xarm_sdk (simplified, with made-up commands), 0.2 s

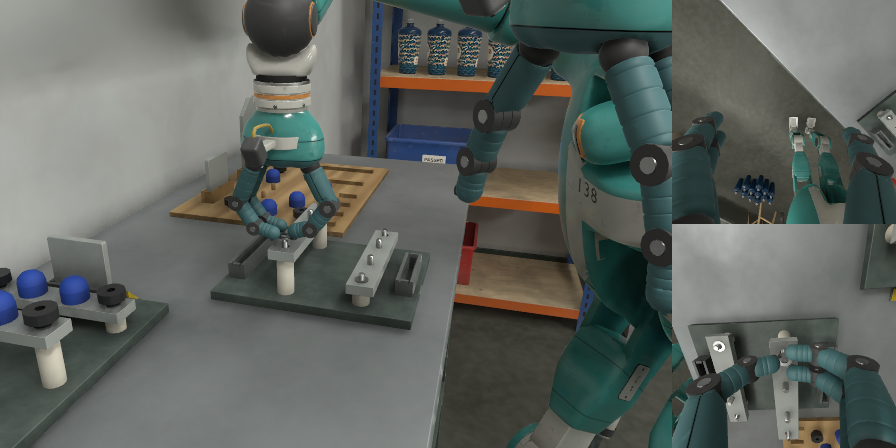R 538 -120 934, 0 0 -100, 77 -64 0, 5, tips 0 -13 130, 12 10 131, -12 10 131. L 508 232 1076, 0 0 -100, 0 -100 0, 126, tips 0 75 145, 12 -74 147, -12 -74 147. Base. Camera 736 435 1180, -40 -84 -36, -91 42 2
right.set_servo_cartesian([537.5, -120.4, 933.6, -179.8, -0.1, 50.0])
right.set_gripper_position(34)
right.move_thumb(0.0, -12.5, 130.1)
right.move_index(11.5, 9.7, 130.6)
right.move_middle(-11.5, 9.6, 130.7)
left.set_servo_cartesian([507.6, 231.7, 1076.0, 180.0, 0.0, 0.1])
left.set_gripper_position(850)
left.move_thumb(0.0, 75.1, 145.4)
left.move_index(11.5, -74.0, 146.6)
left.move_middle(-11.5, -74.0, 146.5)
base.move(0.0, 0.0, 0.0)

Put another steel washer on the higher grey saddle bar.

right.set_servo_cartesian([537.5, -120.3, 930.5, -179.8, -0.1, 50.0])
right.set_gripper_position(0)
right.move_thumb(0.0, -9.1, 128.3)
right.move_index(11.5, 7.2, 129.3)
right.move_middle(-11.5, 6.2, 128.9)
left.set_servo_cartesian([507.6, 231.8, 1075.9, 179.9, 0.0, 0.1])
base.move(0.1, -0.1, 0.0)
